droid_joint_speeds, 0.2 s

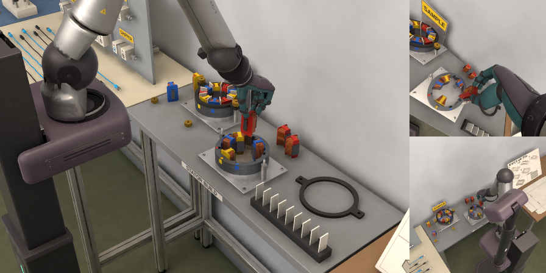R joints 26 33 4 122 -62 -17 35, 483 -99 1063, 0 0 -100, 99 11 0, 20, tips 15 27 124, 24 62 125, 6 62 126, -10 42 56, -22 41 51. Torso joints 881. Base. Camera -268 -969 1806, 46 67 -58, 81 -58 -2

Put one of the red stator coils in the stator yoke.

[0.32, 0.26, 0.10, -0.30, -1.78, -0.47, 0.57, 0.94, 0.000, 0.000, 0.000, 0.000, 0.000, 0.000, 0.000, 0.000, 0.000, 0.000, 0.000, 0.000, 0.000, 0.000, 0.000, 0.003, 0.000, 0.000, 0.00]
